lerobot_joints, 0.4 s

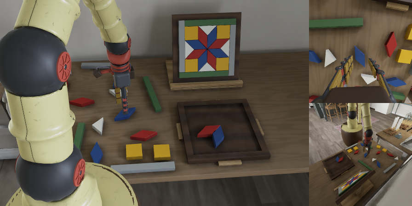R joints 15 14 38 98 0 30 64, 512 -126 68, -1 0 -100, -98 -19 1, 53. Torso joints 234. Base. Camera -317 -177 870, 72 -6 -70, -8 -100 0
{"j1.pos": 14.8, "j2.pos": 13.9, "j3.pos": 38.5, "j4.pos": 98.1, "j5.pos": 0.4, "j6.pos": 29.8, "j7.pos": 63.9, "grip.pos": 40, "t1.pos": 234.4, "forward.pos": 0.0, "left.pos": 0.0, "turn_left.pos": 0.0}

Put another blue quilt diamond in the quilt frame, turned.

{"j1.pos": 14.9, "j2.pos": 14.4, "j3.pos": 38.6, "j4.pos": 97.8, "j5.pos": 0.4, "j6.pos": 29.5, "j7.pos": 63.8, "grip.pos": 40, "t1.pos": 234.4, "forward.pos": 0.0, "left.pos": -0.1, "turn_left.pos": 0.0}
